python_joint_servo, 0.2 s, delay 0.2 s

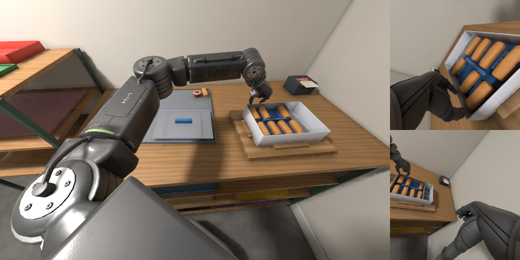R joints 15 132 18 106 -54 72 -154, 399 -318 389, 0 0 -100, 100 0 0, 81, tips 13 -10 103, 18 89 104, 3 90 105, -11 90 102, -24 88 86. L joints 96 28 -92 79 80 -55 -1, 652 71 123, 21 17 -96, -63 78 0, 19, tips 13 -17 105, 13 -62 106, 5 -37 62, -8 -33 55, -18 -33 50. Torso joints 614. Base. Head 33 48. Camera 119 41 462, 56 36 -75, 54 -84 0
right.servo_j([0.258, 2.311, 0.319, 1.858, -0.941, 1.248, -2.692])
right.gripper.move(0.081)
right.move_thumb(0.013, -0.010, 0.103)
right.move_index(0.018, 0.089, 0.104)
right.move_middle(0.003, 0.090, 0.105)
right.move_ring(-0.011, 0.090, 0.102)
right.move_little(-0.024, 0.088, 0.086)
left.servo_j([1.680, 0.496, -1.605, 1.373, 1.404, -0.953, -0.023])
left.gripper.move(0.019)
left.move_thumb(0.013, -0.017, 0.105)
left.move_index(0.013, -0.062, 0.106)
left.move_middle(0.005, -0.037, 0.062)
left.move_ring(-0.008, -0.033, 0.055)
left.move_little(-0.018, -0.033, 0.050)
torso.move(0.614)
base.move(0.000, 0.000, 0.000)
head.move(0.573, 0.844)

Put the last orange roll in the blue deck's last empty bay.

right.servo_j([0.257, 2.312, 0.319, 1.859, -0.942, 1.248, -2.691])
left.servo_j([1.665, 0.665, -1.601, 1.300, 1.460, -0.910, -0.291])
left.move_thumb(0.012, -0.017, 0.105)
left.move_ring(-0.008, -0.034, 0.056)
